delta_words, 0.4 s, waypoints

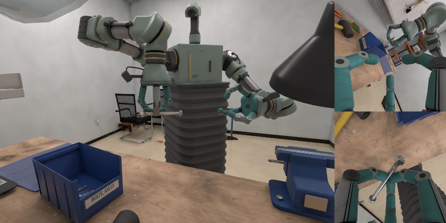R -39 113 501, -4 100 -1, -13 0 99, 2, tips 0 -14 131, 6 5 132, -5 4 132. L 184 103 545, -97 -3 -26, 3 -100 1, 49, tips 0 33 134, 28 -16 134, -28 -16 134. Camera 354, -1 20 98, 100 3 0

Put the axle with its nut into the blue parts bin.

R left 169 down 25 near 12 cw 28 tipright 1 open 2t500514490i481488481m518489481 L right 5 away 1 tipaway 0 open 1t500500500i500500500m500500500
